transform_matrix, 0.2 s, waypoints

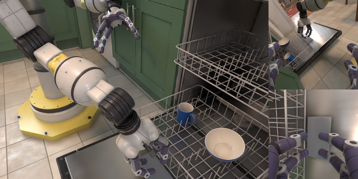R 706 -475 56, 36 12 -92, -67 -65 -35, 31, tips 29 -28 234, 29 28 235, -29 28 235, -29 -27 234. L 435 56 350, 25 -86 -46, -92 -6 -39, 202, tips 29 117 235, 29 -117 234, -29 -117 234, -29 117 234. Camera 713 -929 736, -14 80 -58, 98 17 -1
right matrix: 0.644 -0.673 0.363 0.706 -0.749 -0.652 0.119 -0.475 0.157 -0.349 -0.924 0.056; gripper: 0.031; thumb: 0.029 -0.028 0.234; index: 0.029 0.028 0.235; middle: -0.029 0.028 0.235; ring: -0.029 -0.027 0.234
left matrix: -0.310 -0.918 0.248 0.435 -0.515 -0.057 -0.855 0.056 0.799 -0.393 -0.455 0.350; gripper: 0.202; thumb: 0.029 0.117 0.235; index: 0.029 -0.117 0.234; middle: -0.029 -0.117 0.234; ring: -0.029 0.117 0.234

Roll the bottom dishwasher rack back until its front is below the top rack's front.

right matrix: 0.641 -0.668 0.378 0.736 -0.749 -0.653 0.115 -0.448 0.170 -0.357 -0.918 0.056; thumb: 0.029 -0.028 0.235; index: 0.029 0.029 0.235; middle: -0.029 0.029 0.235; ring: -0.029 -0.030 0.234
left matrix: -0.310 -0.918 0.247 0.435 -0.514 -0.057 -0.856 0.056 0.800 -0.393 -0.455 0.350
